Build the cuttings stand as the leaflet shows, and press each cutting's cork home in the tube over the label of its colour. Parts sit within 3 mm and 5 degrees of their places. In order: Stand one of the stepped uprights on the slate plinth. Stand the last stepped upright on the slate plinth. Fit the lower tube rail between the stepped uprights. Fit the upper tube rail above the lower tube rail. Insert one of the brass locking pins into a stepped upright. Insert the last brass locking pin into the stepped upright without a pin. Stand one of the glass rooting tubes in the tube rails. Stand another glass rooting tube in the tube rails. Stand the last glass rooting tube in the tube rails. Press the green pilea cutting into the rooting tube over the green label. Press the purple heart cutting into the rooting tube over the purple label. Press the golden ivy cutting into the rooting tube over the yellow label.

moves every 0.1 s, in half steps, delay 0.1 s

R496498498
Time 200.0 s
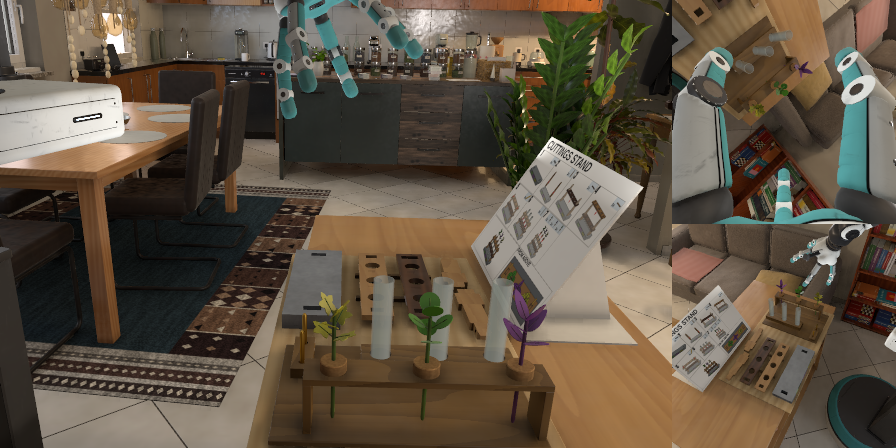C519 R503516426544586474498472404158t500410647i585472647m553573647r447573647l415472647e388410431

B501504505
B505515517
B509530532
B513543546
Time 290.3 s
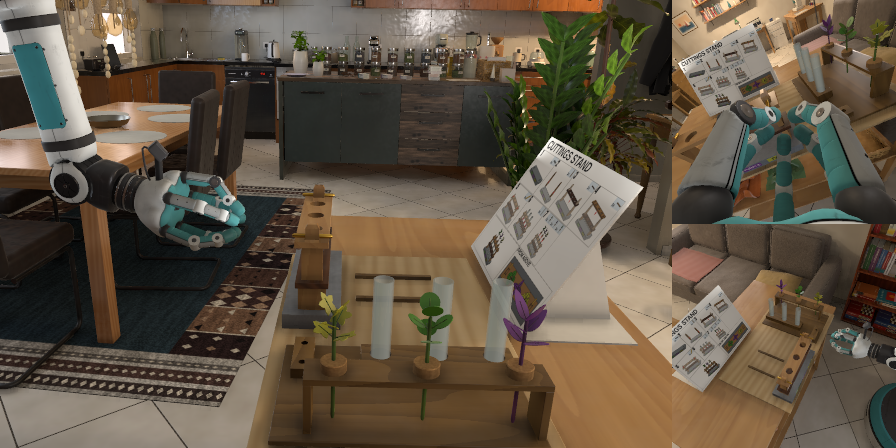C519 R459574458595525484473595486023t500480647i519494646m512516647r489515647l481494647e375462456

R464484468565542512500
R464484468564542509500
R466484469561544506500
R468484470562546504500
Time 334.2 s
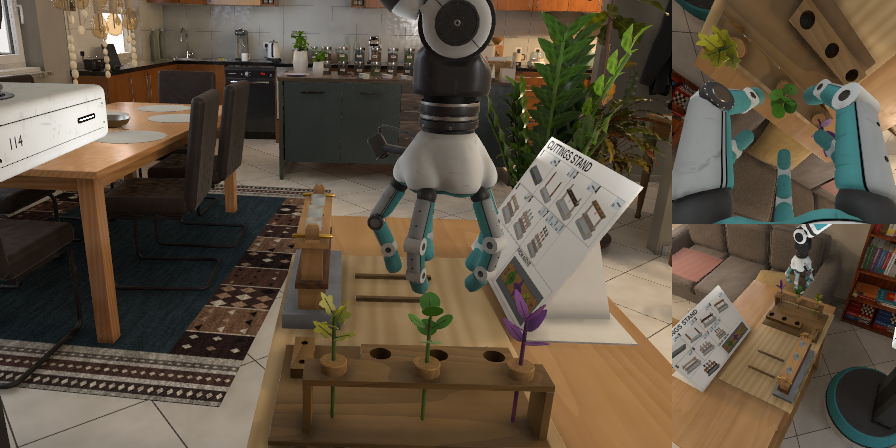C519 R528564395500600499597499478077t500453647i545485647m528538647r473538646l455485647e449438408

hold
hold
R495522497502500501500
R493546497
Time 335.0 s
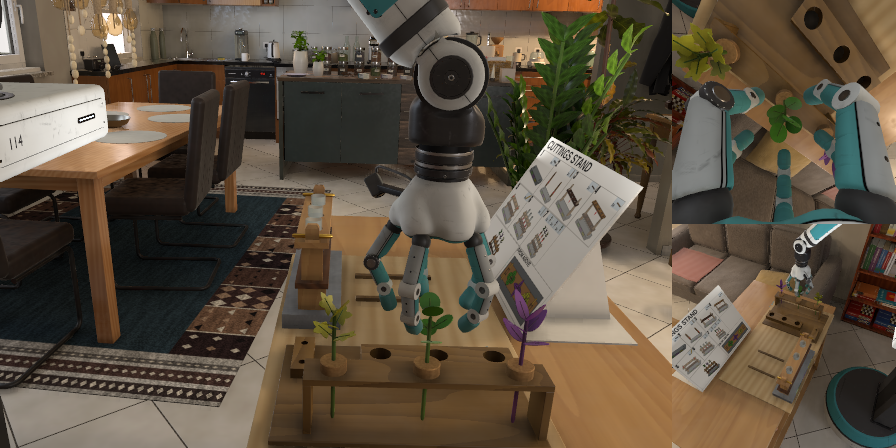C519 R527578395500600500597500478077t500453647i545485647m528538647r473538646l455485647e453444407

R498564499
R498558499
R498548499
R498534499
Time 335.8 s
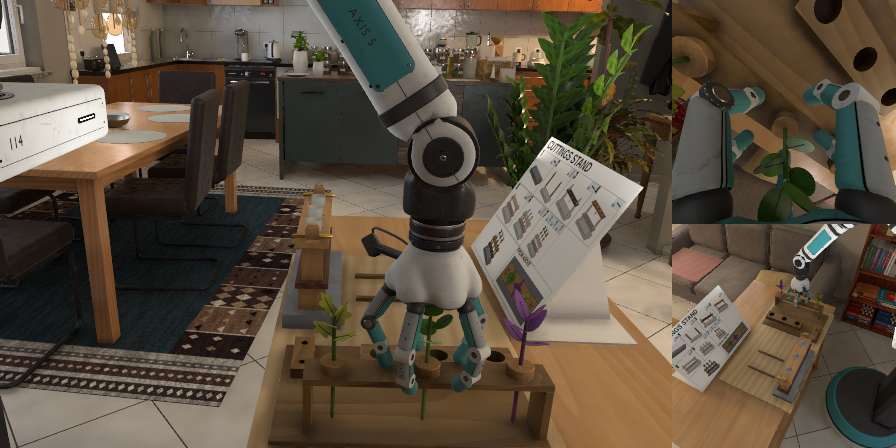C519 R527595395500600500597500478078t500453647i545485647m528538647r473538646l455485647e461455406

Rt500502500i498501500m498499500r501499500l502501500
Rt500506500i495502500m496496500r503496500l506502500
Rt500509500i492503500m494493500r505493500l509503500
Rt500511500i490503500m493491500r506491500l510503500
Rt500511500i489503500m493490500r506491500l511504500
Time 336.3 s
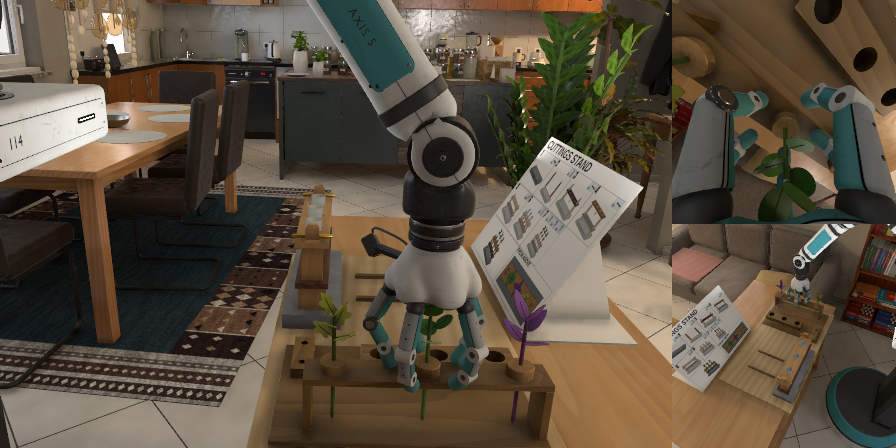C519 R527595396500600500597500478065t500460647i539487647m524533647r476533646l462487647e461455406

Rt500511500i489504500m493490500r507491500l511504500
Rt500511500i489504500m493490500r507491500l511504500
Rt500511500i489504500m493490500r507490500l511504500
Rt500506500i494502500m497495500r503496500l503501500
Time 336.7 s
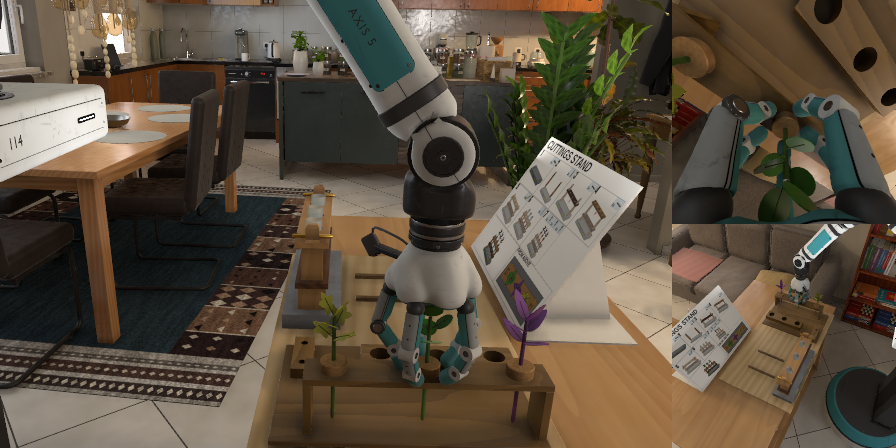C519 R527595395500600500598500478034t500476647i525492647m515520647r485521647l473492648e461455406

Rt500505500i499500500m497495500r503496500l501500499
R497498501t500506497i493502497m495493496r504495497l511503495
R498496499t500514492i481506489m488483489r511485490l524507488
Rt500521487i473509483m483476481r516478483l533509480
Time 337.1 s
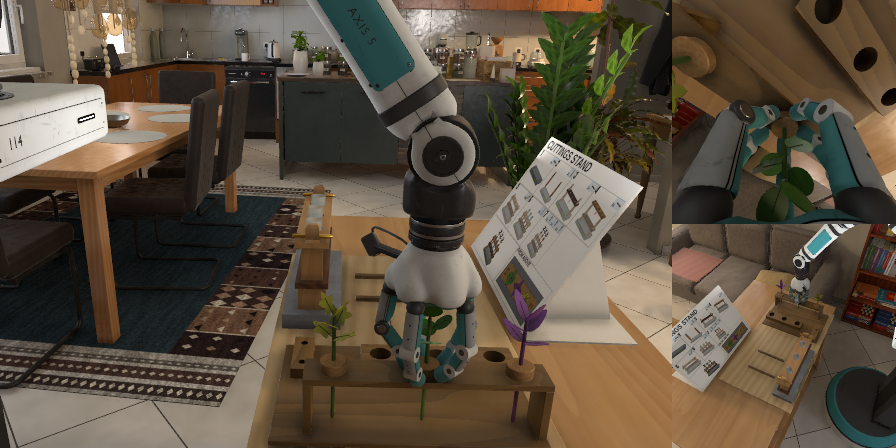C519 R527595395500600500598500478027t500479647i522493646m513518647r487518646l474493648e461455406

Rt500519489i476508485m484478483r515480485l530508482
Rt500513493i483506491m489483489r510486491l516504492
Rt500514492i482506490m488482488l516504491
Rr511486490
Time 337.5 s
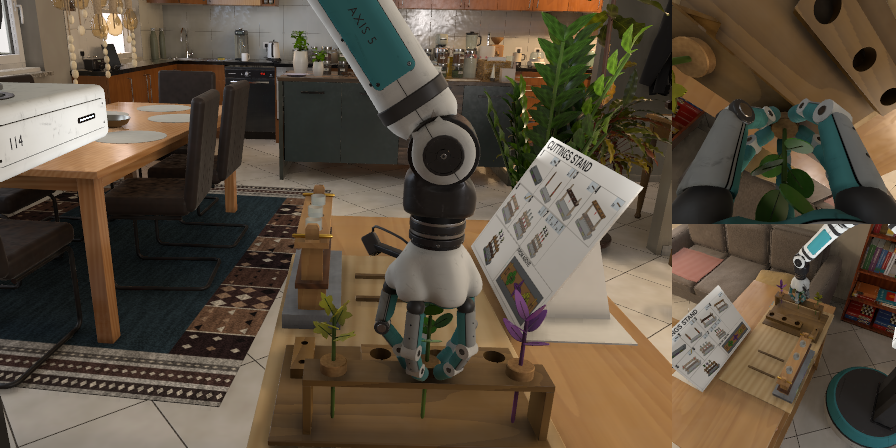C519 R527594395500600500598500478026t500479646i521493646m512518646r488517645l480495646e461455406

Ri482507490l517505491
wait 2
R498476499
R498450499t500515492i481507489m488481487r511485490l518505490
R498426499
R497412501
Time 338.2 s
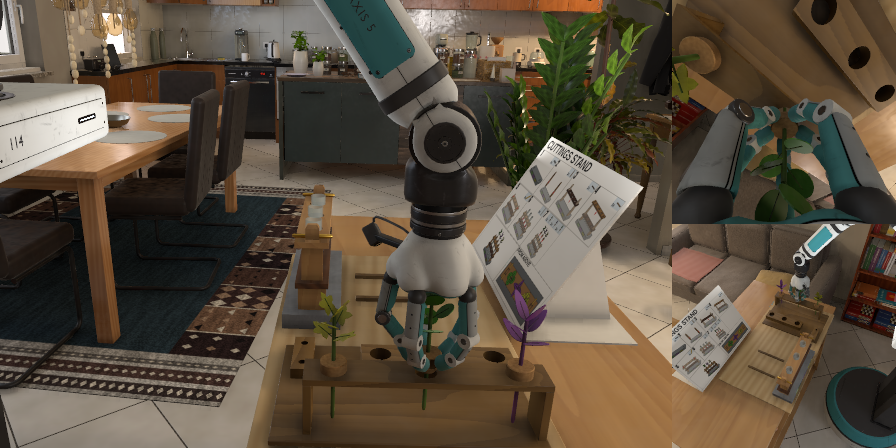C519 R527588395500600500597500478026t500479646i521493646m512518646r488517645l480495646e457449407

R499398502t500516491i480508488m488480486r512484489l519505489
R498392504
R494390513499498502500t500518490i478509486m486478484r514482487l522506487
R487394527501496503500t500520489i475510484m484476482r516480485l524507485
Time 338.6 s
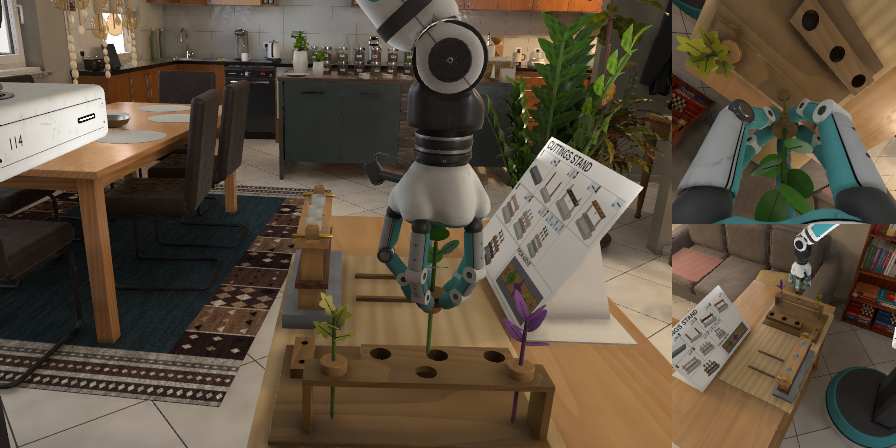C519 R527569396501600500597499478025t500479646i521493646m512517646r488516645l481495646e450440408

R482406549502492501500t500521487i474510482m484475480r516479483l525508483
R475422570500490500500t500521488i474510483
R469446587499488502500r516480484l525507484
R466468599499488502500t500518490i477510486m486477484r514482487l521506487
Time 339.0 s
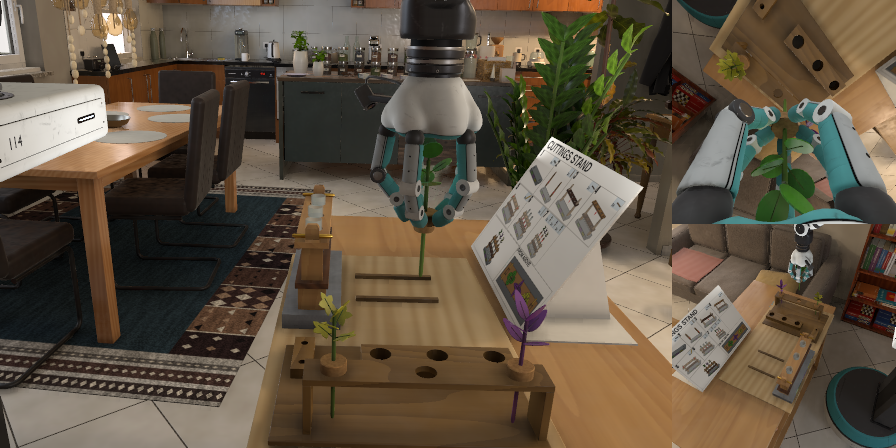C519 R524549406500600500598500483025t500480646i520493646m512517646r489516645l481495645e440429414

R464488602502486501500t500520489i475510484m485476482r515480485l523507486
R461498603502486501500t500518490i477510486m486477483r514482487l522506487
R461502603502486501500t500520488i475511484m484475481r515480485l523506485
R461502603500486500500t500514492i482509490m489481487r511486491l517504491
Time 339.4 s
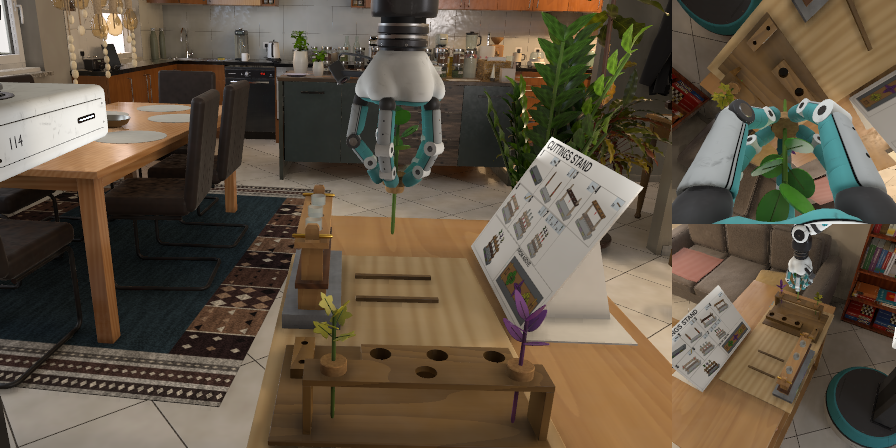C519 R517546428500600500600500493025t500480646i521493646m513517646r489517645l481495645e434424422

R461502603500486500500
R461502603502486501500l516505491
R461504603502486501500
R463502604503486499500t501515492i481509488m488479486r512485489l518505490
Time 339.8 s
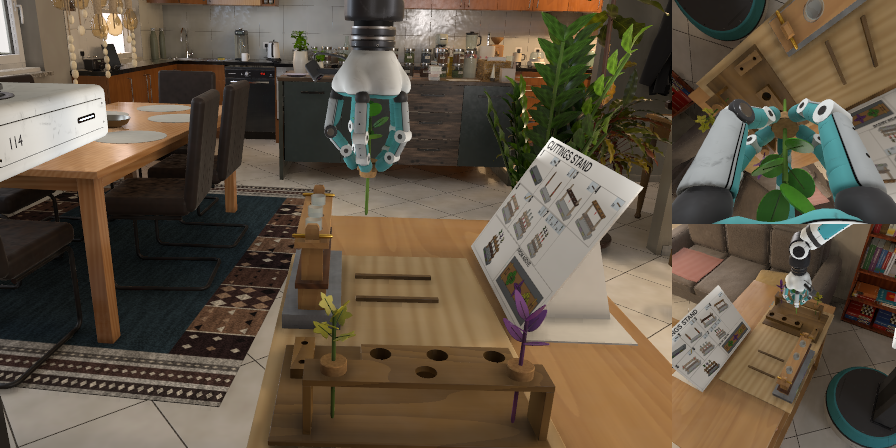C519 R510547451500600499600500503026t500480646i521493646m513518646r489517646l481495645e431423431

R463502604503486499500i482509489m488480487r511486490l517504491
R462502601502486501500t501516491i479510487m487478485r513484488l519505489
R462502601502486501500t501514492i482509489m488480487r511486490l517504491
R461502603502486501500t501516491i479510487m487478485r513484488l519505489
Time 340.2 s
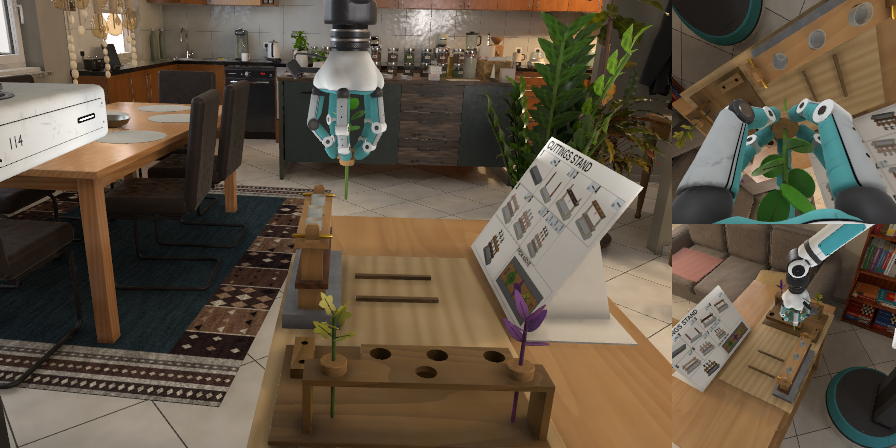C519 R503548474500600499599500513026t500480646i521493646m513518646r489517645l481495645e429424439

R461502603502486501500t501514492i482510489m488480487r511486490l517504491
R461502603502486501500t501515492
R462506601500486500500t501516492i480510488m487479486r512485490l518505490
R466514592500488500500t501515492i482510489m488480486r511486490l517505491
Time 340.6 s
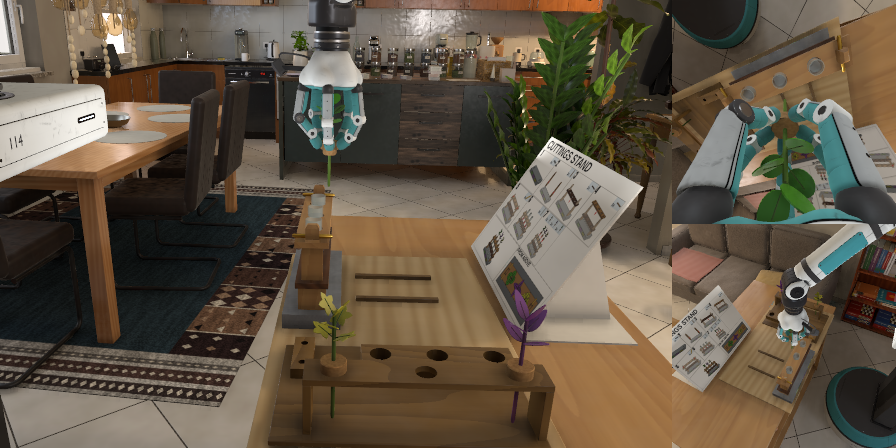C519 R496548496499600500597501524026t500480646i521493646m513518646r489517645l481495645e428427449

R475526563503492499500t501514492l516505491
R486536531503496499500t501515491i481510488m487479485r512485489l517505490
R494526508t501517490i478511486m486477483r513483487l520506488
Rt501514492i482510489m488480486r511486490l516504491
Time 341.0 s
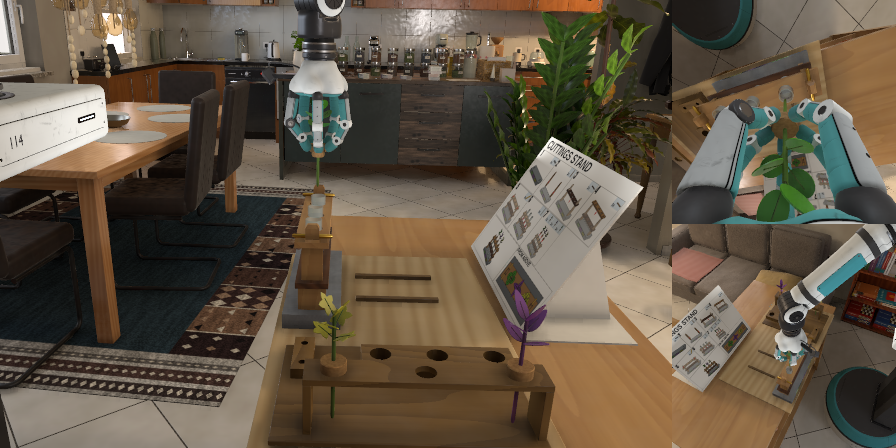C519 R491554511500600499596500530026t500480646i521493646m513518646r489517645l481495645e429431457

hold
Rt501515492i481510488m487479486l517505491
hold
hold
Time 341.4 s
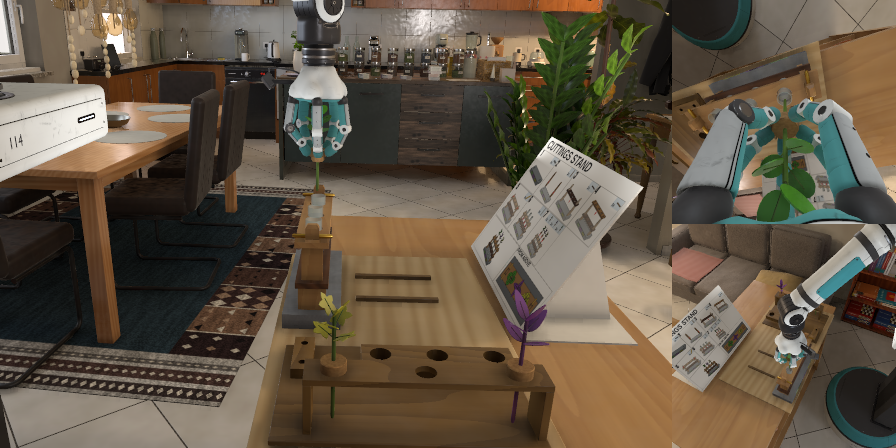C519 R491555512500600500595500530026t500480646i521493646m513518646r488517645l481495646e429432458

R502520496
R502544496
R502556496
R499556497
R499548497500500500500
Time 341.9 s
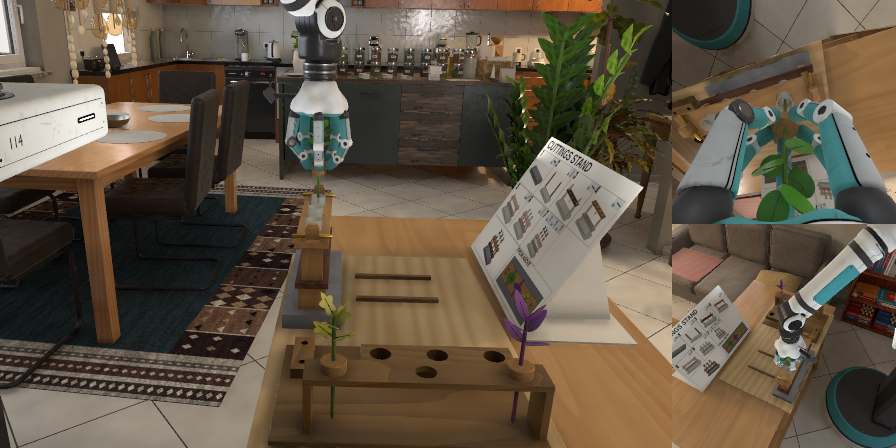C519 R492563511500600500595500530026t500480646i521493646m513518646r488517645l481495646e432435460

R497538497
R497528497t501514492i481511488m487478485l516505491
R497522497
R498516499
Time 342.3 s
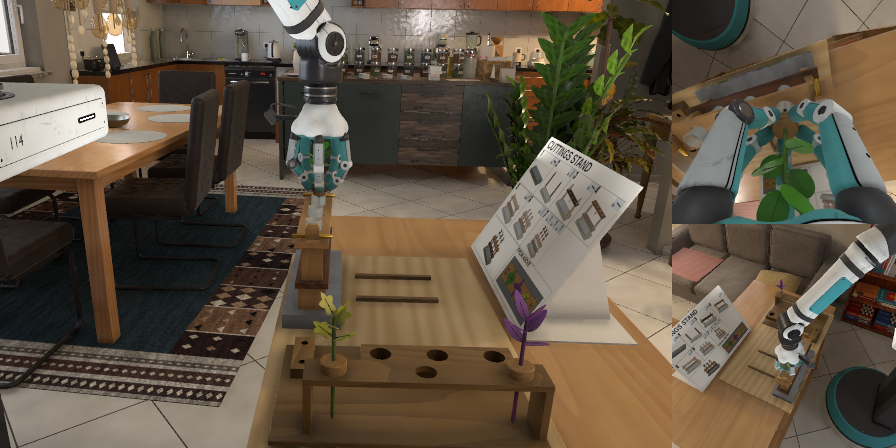C519 R492572511499600499595501530026t500480646i521493646m513518646r488517645l481495646e435440463

R498512499t501515492
Rt501515492
R497504497t501517491i478512485m485476482r513483488l519506489
Rt501519489i475513482m483473479r515481485l522506486
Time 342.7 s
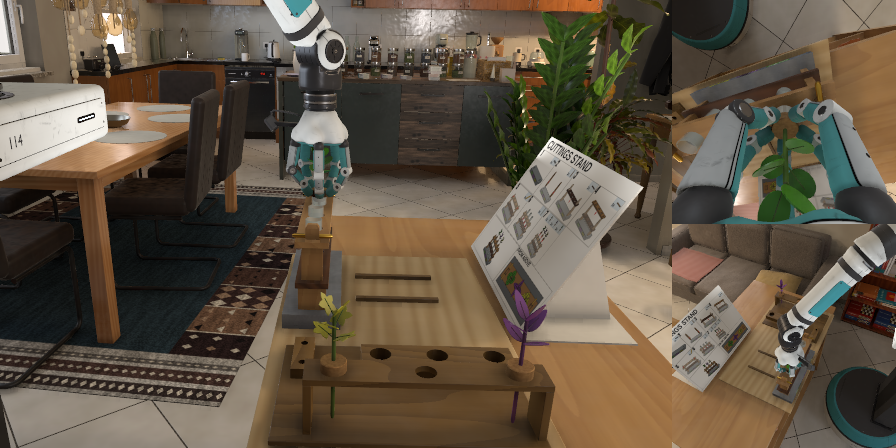C519 R492575511500600500595500530026t500480646i521494646m513518646r488517645l481495645e436441463

Rt501521487i472513480m482471476r516479483l524507484
Rt501521487
R497496497t501521487m483472478r517479483l524507484
R497488497t501521487i471514479m482472477r517478482l525507483
R498486499t501519489i474513482m484474480r515480485l522507486
Rt501515492i479512487m487478485r512485490l517505491
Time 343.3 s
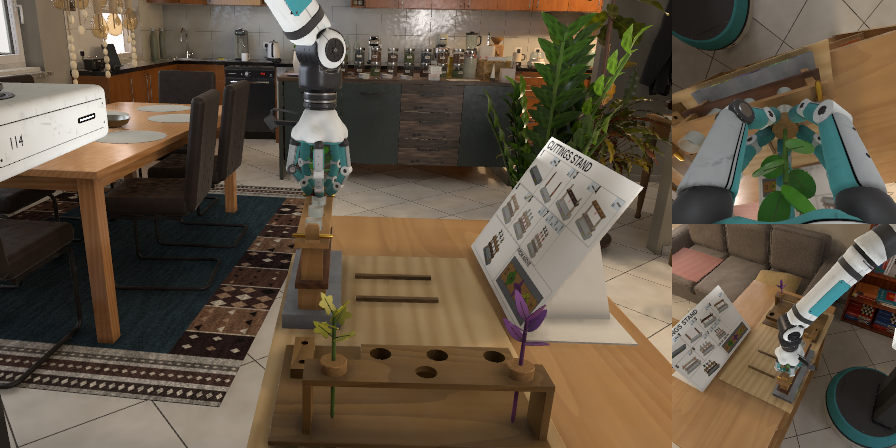C519 R492574511500600500595500530025t500480646i521494646m513518646r489517645l481496645e436441463

Rt501515492m486477484
Rt501515492m486476483
Rt501515492l517505491
Rt501515492i480511487l516505491
R497496497t501515492m486477483r512486490
Rt502514492
Rt502514492
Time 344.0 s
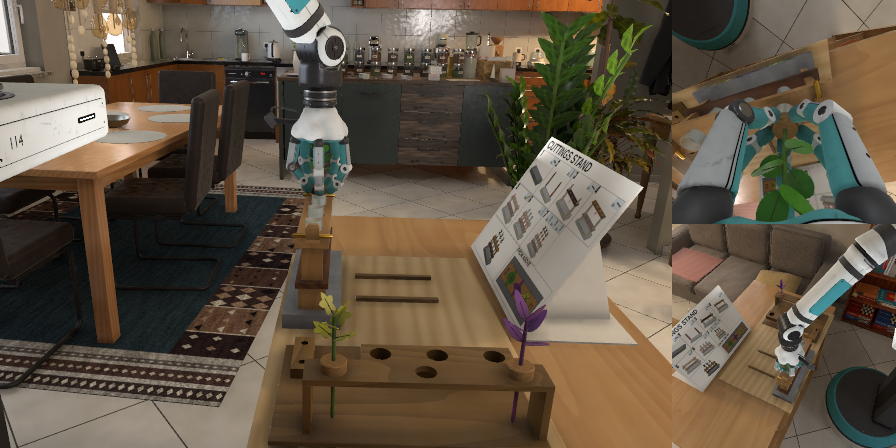C519 R492573511500600500595500530026t500480646i521494646m513518646r488517646l481495646e435440463

Rt502514492
Rt502514492
Rt502514492
R497500497t501507497i490506495m493487493r506493496l508503496
R497506497t500500501i499500500m500499500r500499500l501500500
R499508497t500499500i501500500m500501500r500501500l499500500
hold
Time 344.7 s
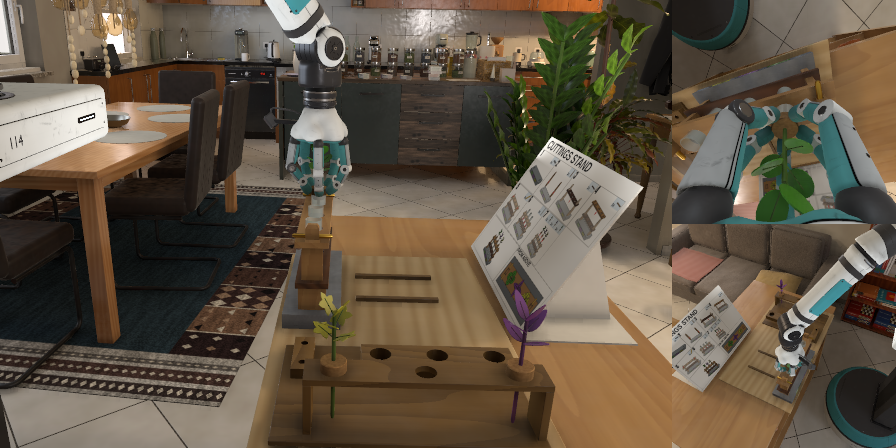C519 R492574511500600500595501530028t500478647i522493647m514519647r487518646l480495646e436441463

Rt500500499i500500499m500500499r500501499l499500499
Rt500499499i501500499
Rt500495500i504499500m503503500r497504500l495498500
Rt500493500i506498500m504504500r496505501l494497501
Rt500495501m503504500r497504501
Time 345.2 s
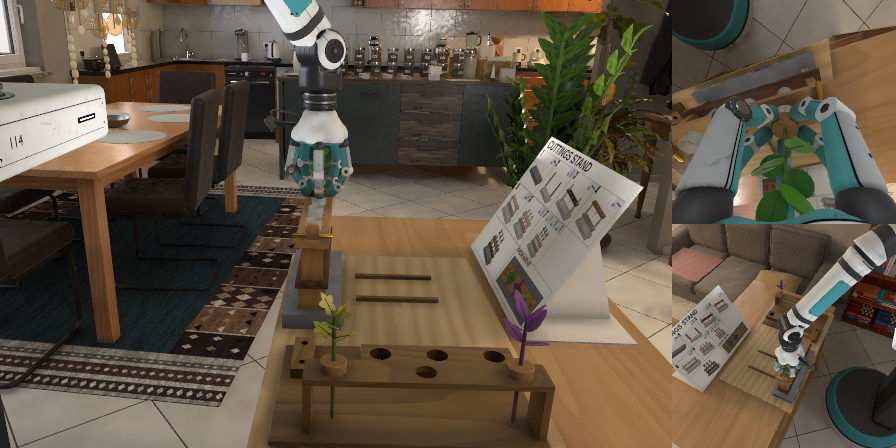C519 R492575511500600500595500530032t500476646i524492646m514520646r486519646l478494646e436441463

Rt500498500i502499500m501502500
Rl499499500
R496494498t500497500i503499501m502503500r497503500l496498500
R496486498t500493500i506498500m504506500r495506500l493497500
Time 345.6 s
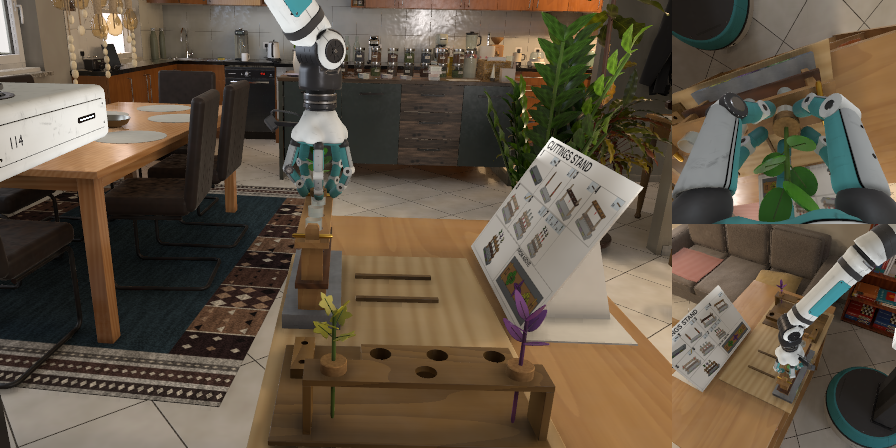C519 R492575511500600500595500530042t500471646i528491646m517524646r484523646l473492646e436441463

R497478497t500490500i509497500m506508500r494508500l490496500
R499476497t500489500i510497500m507509500r493509500l489496500
R499474497t500489500i511497500m507509500r493509500l489496500
R498474499t500492500i508497500m505507500r495507500
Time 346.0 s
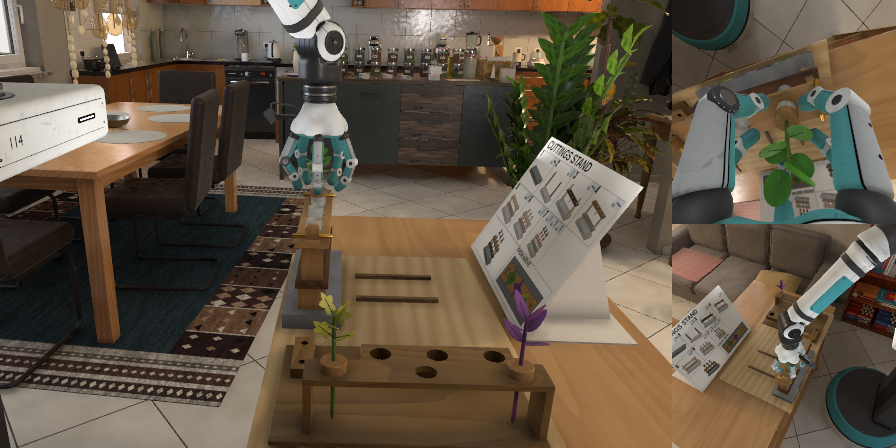C519 R492570511500600500595500530068t500457647i540487646m525534647r475534646l460487646e434439462

R498462499l495499500
R498442499
R497420497l499500500
R497402497
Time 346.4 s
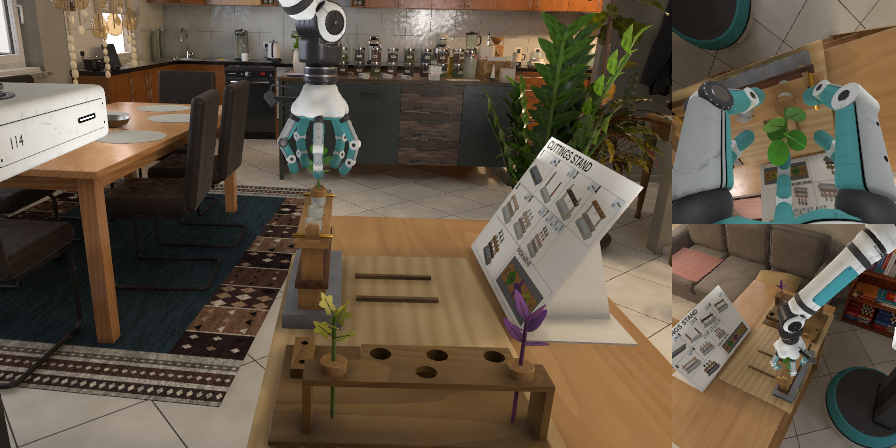C519 R492561511500600500595500530077t500453647i544485646m528538647r473538647l456486646e432435460

R503396488
R512402475499502502500
R527430451499506502500
R541472424500510500500
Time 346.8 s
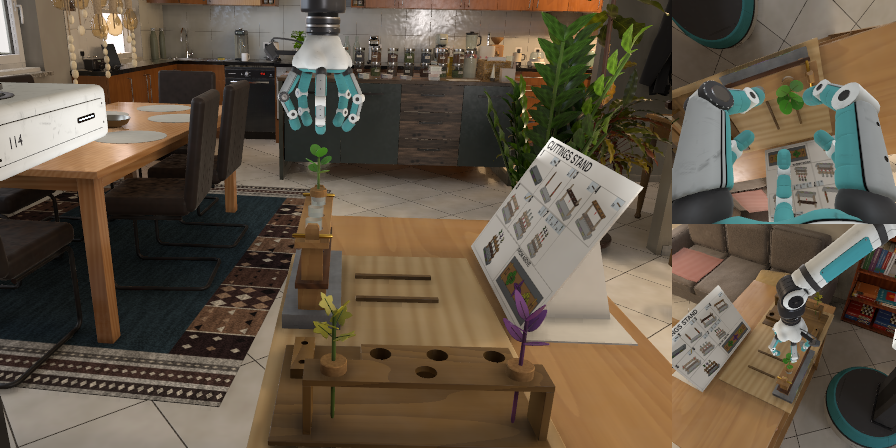C519 R494541508499600500596501529078t500453647i544485646m528538647r473538646l456486646e426427453

R551502409500512500500
R552512405500514500500
R552514405500512500500
R550514404498512499500
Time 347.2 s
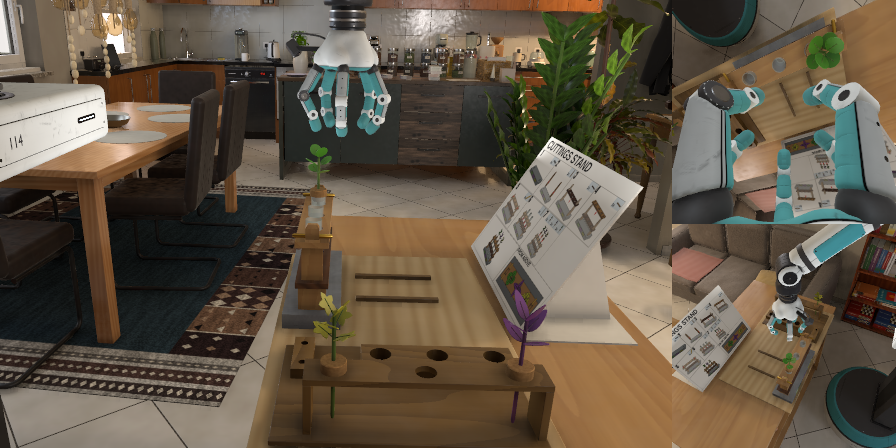C519 R504541489499600500598501520078t500453647i544485646m528538647r473538646l456486646e428425445

R551514403498512499500
R551514403499512497500
R550516404501514498500
R552514405500514500500
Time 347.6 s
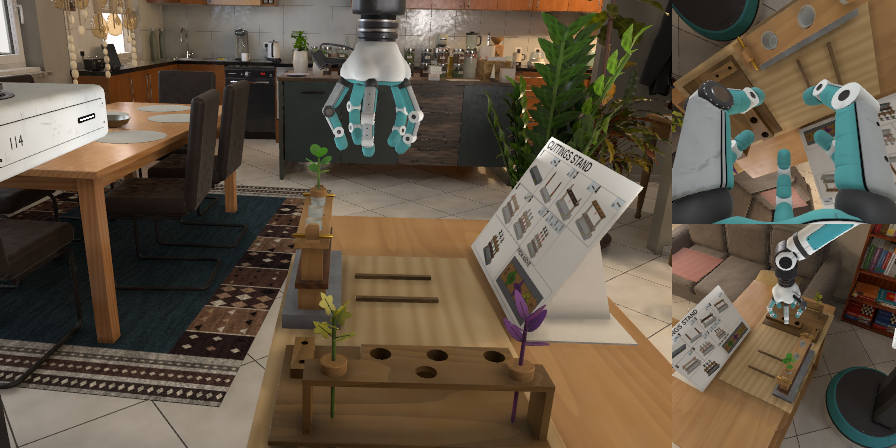C519 R515544468500600500599500511078t500453647i544485646m528538647r473538646l456486646e434427439

R552514405498512499500
R552514405498512499500
R552514405499512497500
R550514404501512498500
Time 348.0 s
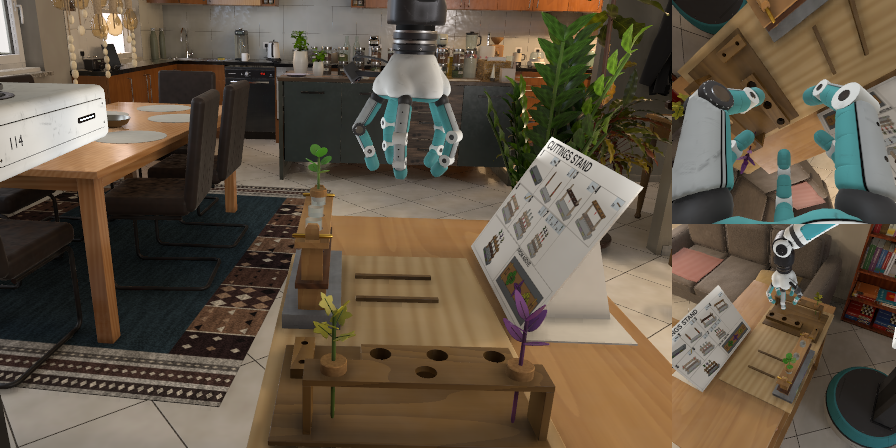C519 R526548448499600500600501502078t500453647i544485646m528538647r473538646l456486646e441431431

R550514404500512500500
R550514404498512499500
R552514405498512499500
R552514405499512497500
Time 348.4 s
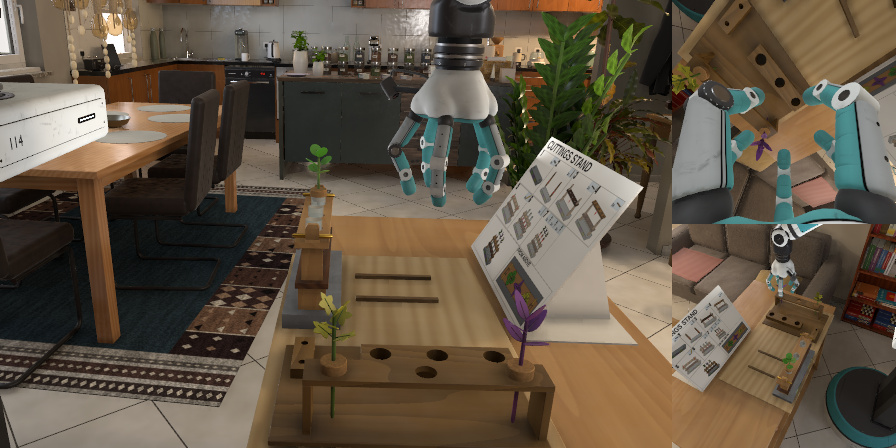C519 R537551428499600500600501493078t500453647i544485646m528538647r473538647l456486646e448437424

R550514404501514498500
R550514404500514500500
R551518407498512499500
R550526411499510497500
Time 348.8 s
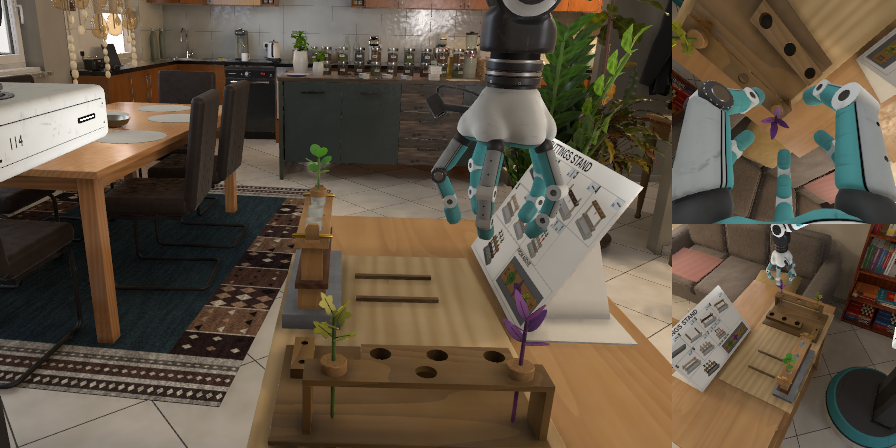C519 R548555407499600501599501483078t500453647i544485646m528538647r473538646l456486646e456446415

R537534429499508497500
R518544460
R504538486500502500500
R499518497
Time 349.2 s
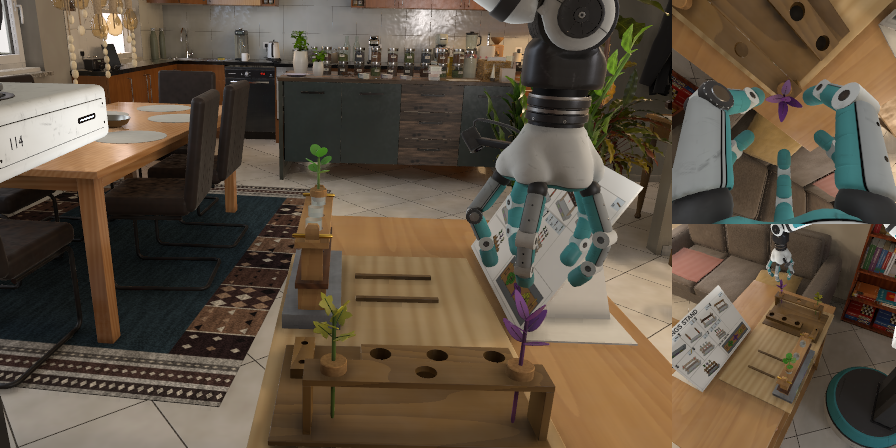C519 R555564395499600500598501478078t500453647i544485646m528538647r473538647l456486646e463459408

hold
R498496499499500497500
hold
R497498501
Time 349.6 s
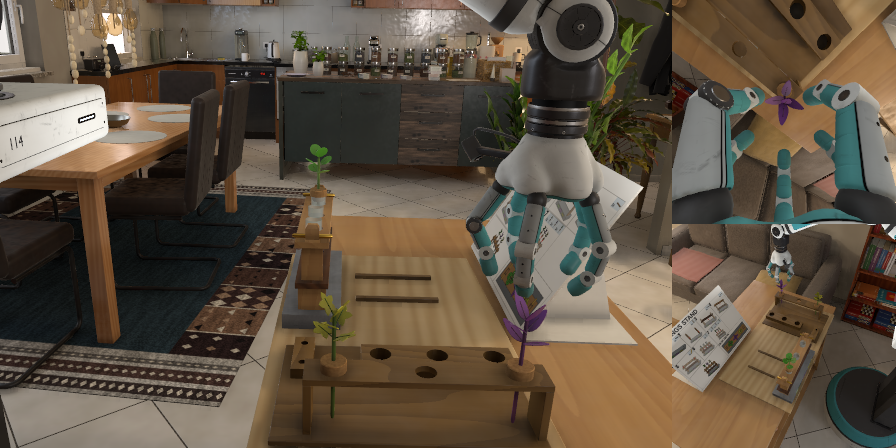C519 R555564395500600500598500478078t500453647i544485646m528538647r473538646l456486646e463459408

hold
R497510501
R497532501
R497552501
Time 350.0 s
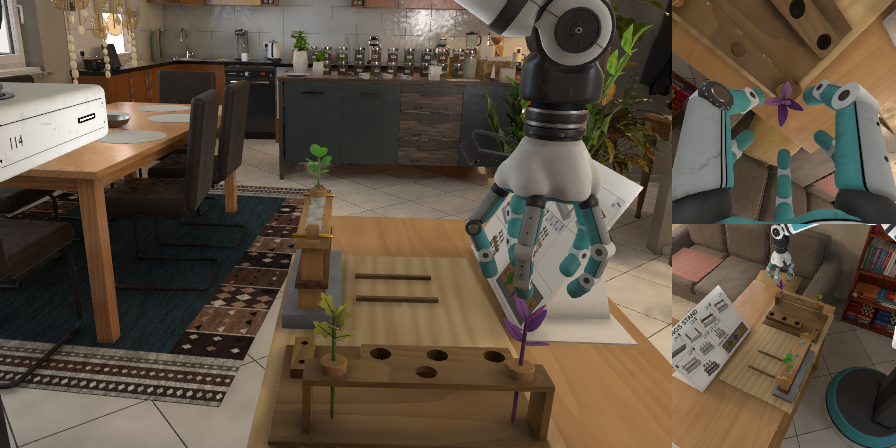C519 R555566395500600500598500478078t500453647i544485646m528538647r473538646l456486646e463459408

R498562499500502500500
R498564499
R498566499500500500500
R498564499
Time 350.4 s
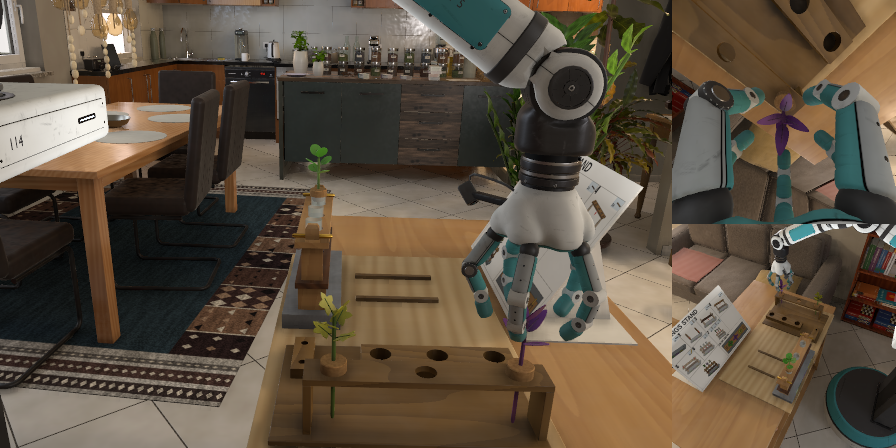C519 R555580395500600500597500477078t500453647i544485646m528538647r473538647l456486646e466466408

R498562499
R498552499
R496540500
R496522498
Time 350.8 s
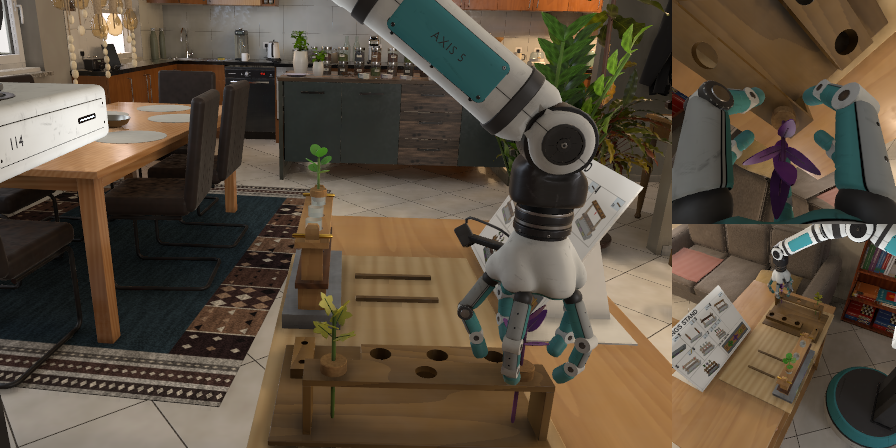C519 R555593395499600500597501478078t500453647i544485646m528538647r473538647l456486646e469476407

R496508498
R498500499
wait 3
Rt500502500i499501500m499499500r501499500l502500500
Rt500505500i496502500m497496500r503496500l505501500
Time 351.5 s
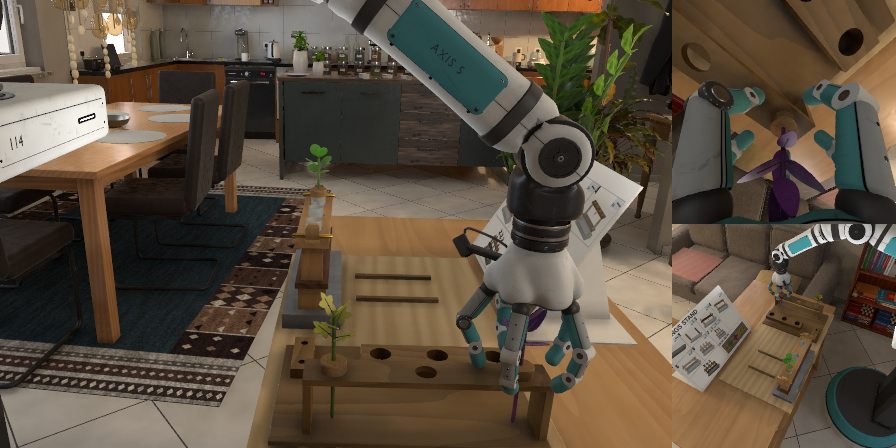C519 R555595395500600500597500478078t500453647i544485646m528538647r473538647l456486646e470477407

Rt500508500i492503500m495493500r505493500l508503500
Rt500510500i490503500m494491500r506491500l510503500
Rt500511500i489503500m493491500r507491500l511504500
Rt500511500i489503500m493491500r507491500l511504500
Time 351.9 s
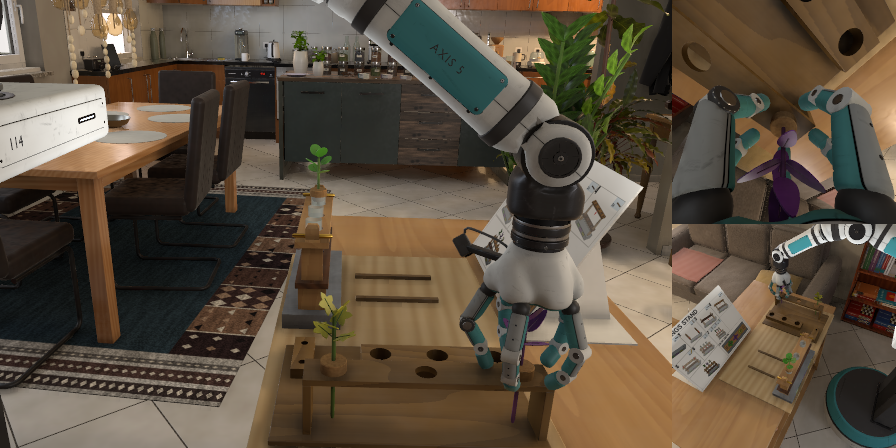C519 R555594395500600500597500478059t500463647i536488646m522531647r478530647l464488647e470477407

Rt500511500i489504500m493491500r507491500l511504500
Rt500511500i489504500m493490500r507490500l511503500
Rt500502499i497501499m498497499r502497499l504501499
Rt500510495i486505493m491487493r509487493l515505493
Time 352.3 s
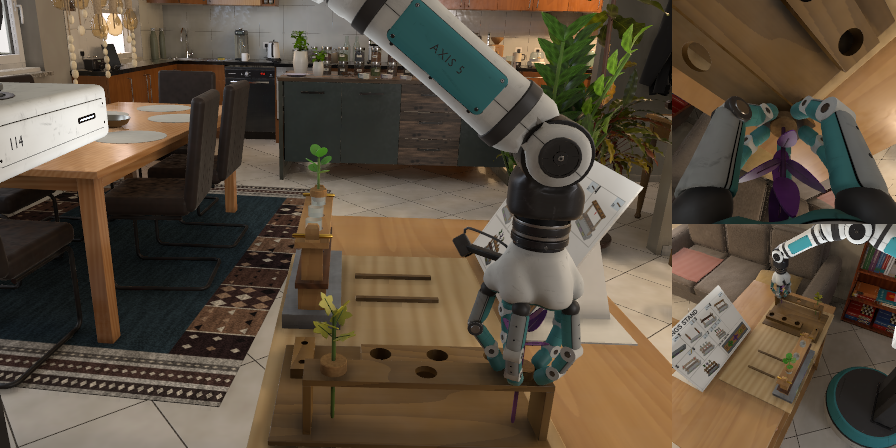C519 R555594395500600500597500478032t500477647i523492647m514520647r486520647l477493647e470477407

Rt500503500i498501500m499498500r501498500l502501500
Rt500499500i500500501m500500501r500500501l500500501
Rt500508496i487504494m492489493r508489493l513504493
Rt500517489i475508483m484478482r516478482l526508482
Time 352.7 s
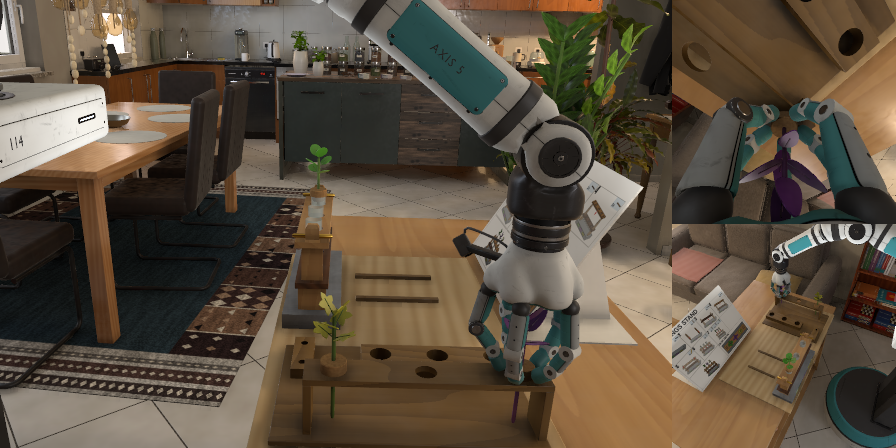C519 R555594395500600500597500478029t500477646i522493646m513518647r487518647l479493647e470477407

Rt500522486i470510477m481474477r519474477l531510477
Rt500521487i470509478m482476479r518476479
Rt500520488i471509480m483476480r517476480l529510479
hold
Ri471508480
R498496499
R498484499
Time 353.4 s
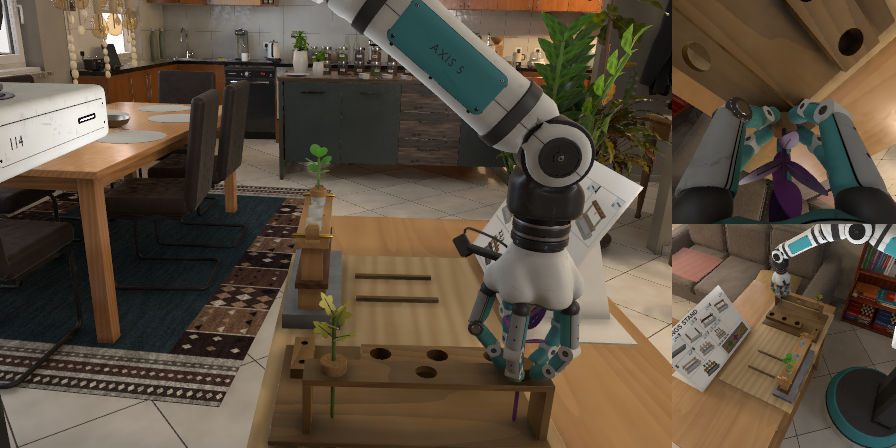C519 R555594395500600500597500478025t500479644i520494645m512517644r488516644l481494645e470477407

R498470499
R496464498
R496468498
R498480499
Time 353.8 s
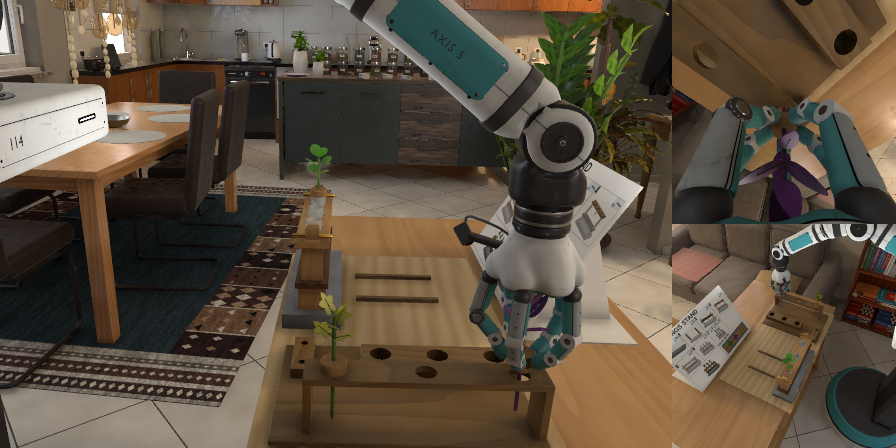C519 R555590395500600500597500478025t500479644i520494645m512517644r488516644l481494645e469473407

hold
hold
hold
R498468499
